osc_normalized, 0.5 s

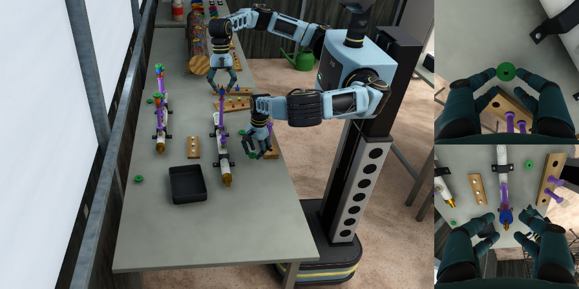R 505 -42 266, -4 25 -97, -100 3 5, 37, tips 19 -26 130, 19 27 131, -19 20 129, -19 -20 129. L 380 84 51, 0 0 -100, 73 -69 0, 30, tips 18 22 131, 19 -24 131, -19 -22 131, -19 21 131. Base. Camera 637 1141 904, -8 -79 -61, -100 8 2

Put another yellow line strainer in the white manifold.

[-0.040, -0.603, -0.148, -0.097, -0.005, -0.413, 1.00, 0.000, 0.123, -0.036, 0.000, -0.180, -0.064, 0.000, -0.176, -0.061, 0.000, 0.170, -0.061, 0.150, -0.159, 0.584, 0.010, -0.006, 0.143, 0.53, 0.000, 0.000, 0.000, 0.000, 0.008, 0.002, 0.000, 0.007, 0.001, 0.000, -0.007, 0.000, 0.000, 0.000, 0.000]
